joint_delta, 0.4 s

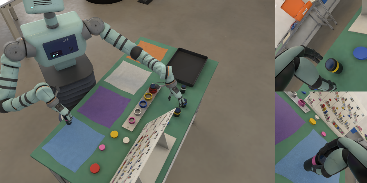R joints 33 39 -29 129 68 -108 67, 430 -129 96, 0 0 -100, 90 43 0, 22, tips 12 22 104, 18 57 105, 3 57 105. L joints 47 44 -6 64 55 -84 45, 639 456 92, -1 -1 -100, -94 -34 1, 63, tips 12 -2 105, 18 -78 106, 4 -77 105. Torso joints 256. Base. Camera 1206 -125 1103, -56 33 -76, 50 87 0

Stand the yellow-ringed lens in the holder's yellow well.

R500500500501501499501485t503527490i499481493m501491497 L568474474359461593431497t500498500i500502500m500502500 B500500500
